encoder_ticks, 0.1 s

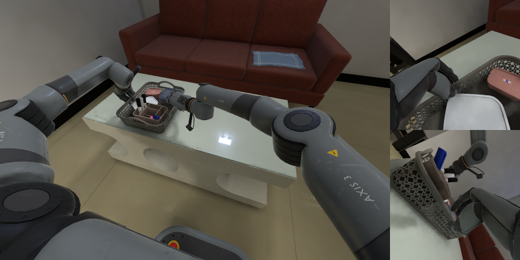R joints 91 1 -97 39 -153 -7 -132, 660 296 82, 57 39 -72, 3 87 50, 26, tips 17 25 123, 25 68 124, 6 67 124, -14 67 121. L joints 48 73 -46 61 -127 65 -88, 661 548 70, 30 -12 -94, -15 -99 8, 0, tips 18 -40 123, 24 -56 125, 6 -52 123, -13 -49 120. Torso joints 223. Camera 126 25 550, 64 20 -74, 30 -95 0
3086,2063,950,2495,303,1967,543,26,17,25,123,25,68,124,6,67,124,-14,67,121,2589,2882,1528,2747,604,2792,1049,0,18,-40,123,24,-56,125,6,-52,123,-13,-49,120,223

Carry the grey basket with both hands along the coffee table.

3075,2024,941,2431,289,1943,557,19,17,29,123,25,65,124,6,63,124,-14,61,121,2589,2884,1528,2750,602,2792,1050,0,21,-71,107,22,-32,113,6,-44,120,-12,-45,118,223
